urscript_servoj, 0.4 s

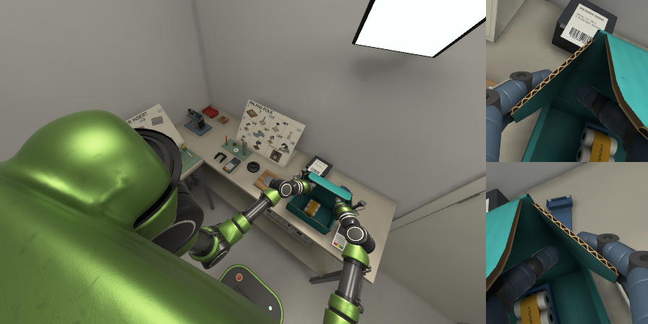R joints -9 0 96 45 -39 78, 650 -109 171, 78 -6 -63, -23 -95 -20, 24, tips 0 -16 145, 12 16 147, -12 34 147. L joints -10 0 96 43 -38 79, 650 98 172, 78 6 -63, 23 -95 19, 28, tips 0 17 146, 12 -19 147, -12 -36 147. Torso joints 750. Base. Camera 91 48 928, 47 39 -79, 64 -77 0
servoj([-0.1512, 0.0023, 1.6832, 0.7872, -0.6832, 1.3530]) # right
rq_move(206) # right
set_thumb([0.000, -0.016, 0.145]) # right
set_index([0.012, 0.016, 0.147]) # right
set_middle([-0.012, 0.034, 0.147]) # right
servoj([-0.1828, 0.0057, 1.6791, 0.7531, -0.6590, 1.3862]) # left
rq_move(199) # left
set_thumb([0.000, 0.017, 0.146]) # left
set_index([0.012, -0.019, 0.147]) # left
set_middle([-0.012, -0.036, 0.147]) # left
set_torso([0.750])
set_base([0.000, 0.000, 0.0000])

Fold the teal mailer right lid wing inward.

servoj([-0.1219, 0.0139, 1.6864, 0.8874, -0.8683, 1.1731]) # right
rq_move(241) # right
set_thumb([0.000, -0.008, 0.145]) # right
set_index([0.012, 0.018, 0.147]) # right
set_middle([-0.012, 0.032, 0.147]) # right
servoj([-0.1516, 0.0192, 1.6825, 0.8645, -0.8476, 1.1982]) # left
rq_move(235) # left
set_thumb([0.000, 0.009, 0.146]) # left
set_index([0.012, -0.020, 0.146]) # left
set_middle([-0.012, -0.035, 0.147]) # left
set_base([0.000, 0.000, 0.0001])
